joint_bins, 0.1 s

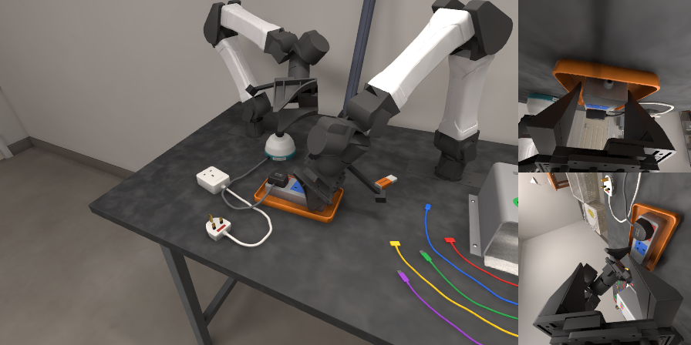R joints 76 -32 140 24 138 -52, 261 -107 982, 84 31 -45, -45 -9 -89, 75. L joints 39 13 116 27 63 -47, 321 27 819, -2 -57 -82, 100 -3 0, 75. Camera 854 188 1297, -69 -42 -58, -48 87 -6

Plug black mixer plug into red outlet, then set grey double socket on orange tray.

128 128 128 128 128 128 255 128 128 127 134 128 128 254
